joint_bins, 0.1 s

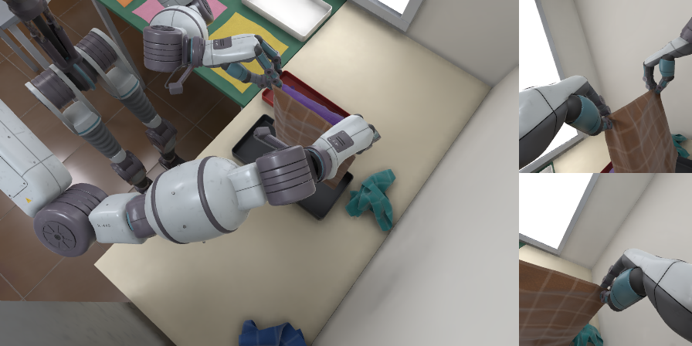R joints 60 10 -45 84 69 -59 -25, 736 207 344, 12 39 -91, 30 86 41, 0, tips 22 51 151, 30 70 154, 6 67 152. L joints 11 22 -32 142 -56 -99 66, 501 234 339, 62 32 -71, -41 -64 -65, 0, tips 22 -48 154, 32 -64 155, 6 -60 154. Torso joints 569. Base. Camera 784 -165 1047, -22 27 -94, 78 63 0

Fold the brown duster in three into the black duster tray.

130 124 127 122 131 128 123 0 128 128 128 128 128 128 128 128 128 125 125 131 128 126 130 128 0 128 128 128 128 128 128 128 128 128 128 128 128 128
